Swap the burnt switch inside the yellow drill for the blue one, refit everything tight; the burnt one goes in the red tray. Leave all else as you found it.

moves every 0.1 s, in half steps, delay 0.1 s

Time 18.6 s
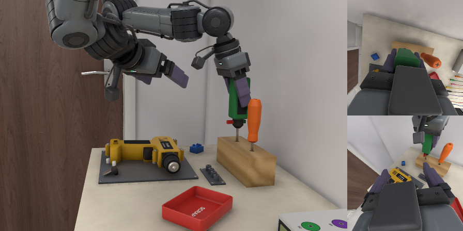C511 R502516443552542574581500442094e489440338 L551530459534594507523499403046e465472512

L494430499
L483438497
L450462492500502500500
L424488493500508502500
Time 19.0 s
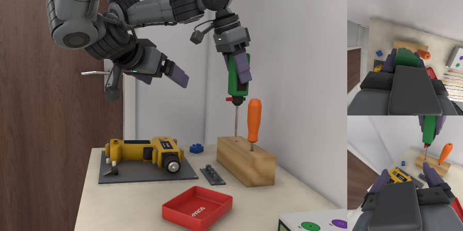C511 R502516443552542574582500442094e489440338 L549515459534594507523499403046e468471518

R498500500 L429504502502526502500
R503502504 L453506512500544500500
R516512522 L465506518500552500500
R529522540 L465506522500554502500
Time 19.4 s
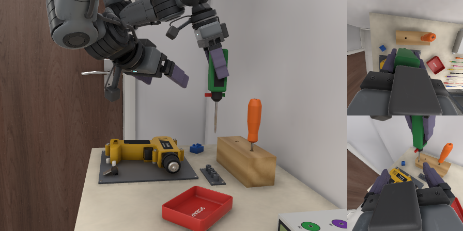C511 R502516443552542574582500442094e489440338 L535514459534594501504499400046e461474526

R537526551 L467506524500554500500
R535528551 L467506524500554500500
R533528549e526528544 L466506524502554500500
R532526545 L467506522502548500500
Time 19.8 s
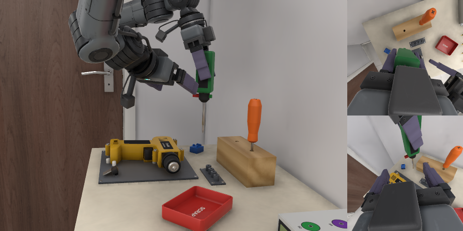C511 R509522453552542574581500442094e492447346 L527516464531594487463499407046e440478526

R521516527 L480502514500530500500
R507504507 L493500505
hold
hold
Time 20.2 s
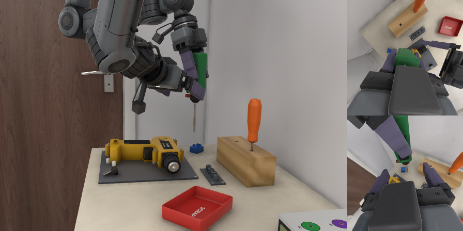C511 R513525459552542574581500442094e495450352 L522517467527594480442500418046e429478520

hold
hold
hold
R523512516
